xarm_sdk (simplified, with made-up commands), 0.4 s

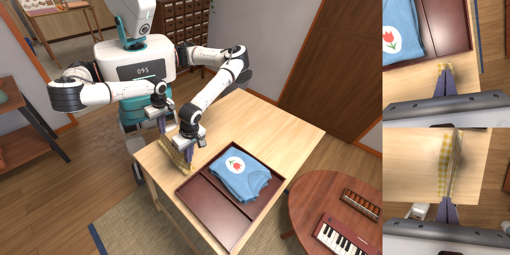R 263 17 859, 1 -4 -100, 24 -97 4, 2. L 467 68 858, 0 -3 -100, 24 -97 3, 2. Base. Camera 866 -103 1504, -63 29 -72, 41 91 1
right.set_servo_cartesian([262.6, 16.8, 859.0, 177.9, 0.0, 13.7])
right.set_gripper_position(13)
left.set_servo_cartesian([467.1, 68.1, 858.1, 178.2, 0.4, 13.8])
left.set_gripper_position(13)
base.move(0.0, 0.0, 0.0)

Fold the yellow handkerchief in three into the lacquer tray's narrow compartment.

right.set_servo_cartesian([263.5, 14.9, 867.2, 177.8, 0.2, 13.6])
right.set_gripper_position(23)
left.set_servo_cartesian([468.2, 65.5, 866.0, 178.2, 0.4, 13.8])
left.set_gripper_position(0)
